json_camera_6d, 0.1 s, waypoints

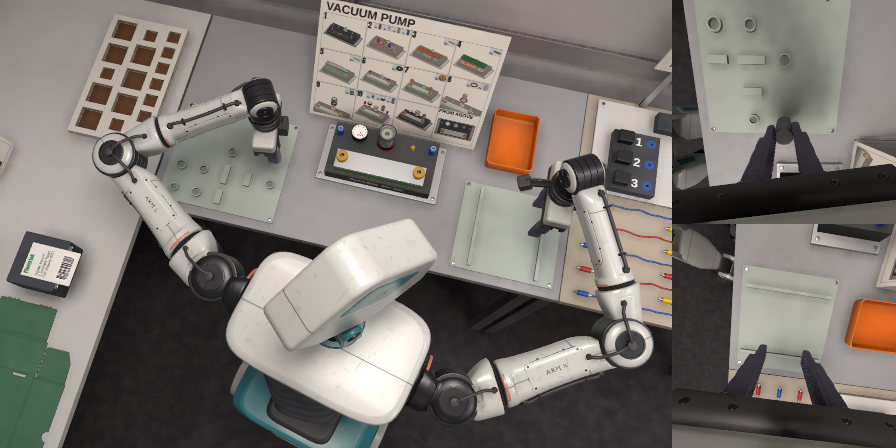R 437 -12 1346, 0 30 95, 24 -93 29, 56. L -145 -171 1459, 1 29 96, 8 -95 29, 26. Base. Camera 2267, -1 -29 -96
{"right": {"position": [0.437, -0.012, 1.346], "rotation": [-0.971, -0.229, 0.074, 0.240, -0.927, 0.288], "gripper": 0.056}, "left": {"position": [-0.145, -0.171, 1.459], "rotation": [-0.997, -0.071, 0.031, 0.077, -0.953, 0.293], "gripper": 0.026}, "base": [0.000, 0.000, 0.000]}

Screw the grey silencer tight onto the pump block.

{"right": {"position": [0.436, -0.013, 1.346], "rotation": [-0.972, -0.224, 0.071, 0.235, -0.930, 0.283], "gripper": 0.056}, "left": {"position": [-0.093, -0.193, 1.398], "rotation": [-0.989, 0.145, -0.040, -0.151, -0.945, 0.291], "gripper": 0.016}, "base": [0.000, 0.000, 0.000]}
